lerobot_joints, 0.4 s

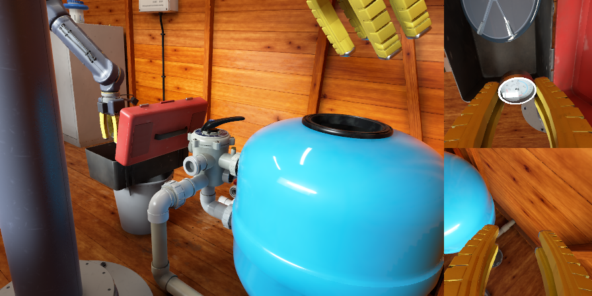R joints 17 73 -55 124 30 -68 100, 475 -452 815, 63 -13 -77, -19 -98 0, 59. L joints -20 42 -32 85 40 -54 -100, 161 432 450, 2 2 -100, 60 -80 0, 48. Camera 229 -725 804, 28 90 -32, 96 -28 5
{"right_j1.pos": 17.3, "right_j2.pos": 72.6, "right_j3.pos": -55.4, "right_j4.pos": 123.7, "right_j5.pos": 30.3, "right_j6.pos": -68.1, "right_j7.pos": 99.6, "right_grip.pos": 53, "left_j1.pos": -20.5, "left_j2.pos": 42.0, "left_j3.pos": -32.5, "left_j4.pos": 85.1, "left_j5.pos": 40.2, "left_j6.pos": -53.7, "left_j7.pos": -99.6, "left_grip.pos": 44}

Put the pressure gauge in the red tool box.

{"right_j1.pos": 17.3, "right_j2.pos": 72.6, "right_j3.pos": -55.4, "right_j4.pos": 123.7, "right_j5.pos": 30.3, "right_j6.pos": -68.1, "right_j7.pos": 99.6, "right_grip.pos": 52, "left_j1.pos": -15.2, "left_j2.pos": 37.2, "left_j3.pos": -36.3, "left_j4.pos": 71.3, "left_j5.pos": 39.3, "left_j6.pos": -45.1, "left_j7.pos": -106.3, "left_grip.pos": 35}
